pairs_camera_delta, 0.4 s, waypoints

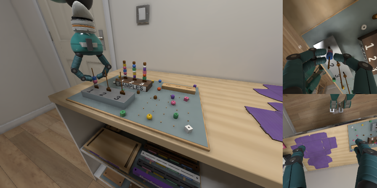R 292 -188 -63, 0 88 48, -83 -27 49, 126, tips 0 -75 146, 12 74 147, -12 74 147. L -174 -54 353, -3 89 46, 82 -24 52, 15, tips 0 17 129, 12 -15 131, -12 -15 131. Base. Head 34 29. Camera 192, 0 -88 -48

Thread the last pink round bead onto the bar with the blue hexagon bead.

R: position x=+0 y=+0 z=+0 index index_x=+0 index_y=+0 index_z=+0 middle middle_x=+0 middle_y=+0 middle_z=+0 | L: position x=+15 y=-57 z=-36 rotation rx=-0.4 ry=-1.3 rz=-0.7 grip=-1 thumb thumb_x=+0 thumb_y=+0 thumb_z=+0 index index_x=+0 index_y=+0 index_z=+0 middle middle_x=+0 middle_y=+0 middle_z=+0
